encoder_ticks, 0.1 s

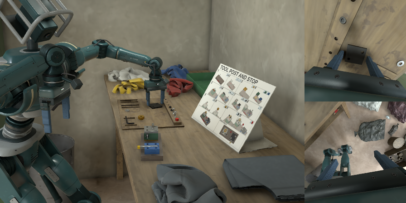R joints 134 81 -101 127 -64 112 -130, 289 -331 1059, 0 0 -100, 0 -100 0, 110. L joints 100 87 -113 87 -89 78 -52, 378 559 832, 0 0 -100, -78 -62 0, 69. Torso joints 330. Base. Camera 857 -1369 1519, -24 92 -32, 97 25 0
3576,2973,900,3497,1324,3317,574,110,3191,3036,764,3035,1039,2935,1459,69,330,0,0,2048

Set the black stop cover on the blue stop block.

3576,2973,900,3497,1324,3317,574,110,3179,3033,759,3034,1040,2917,1460,70,330,0,0,2048
